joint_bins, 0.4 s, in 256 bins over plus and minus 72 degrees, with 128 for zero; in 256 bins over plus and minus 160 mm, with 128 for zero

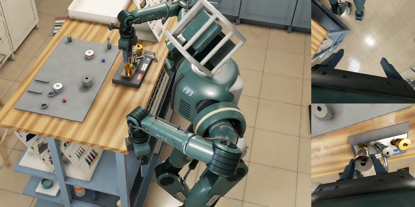R joints 90 112 -81 129 -85 97 49, 243 -457 150, 0 0 -100, -53 -85 0, 49. L joints -27 127 46 123 125 -83 54, 343 237 257, 0 0 -100, 0 100 0, 110. Torso joints 403. Base. Camera 529 1164 1485, -18 -68 -71, -97 25 0

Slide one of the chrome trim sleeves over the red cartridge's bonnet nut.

124 129 121 128 123 119 127 98 128 128 128 128 128 128 128 255 128 128 128 128
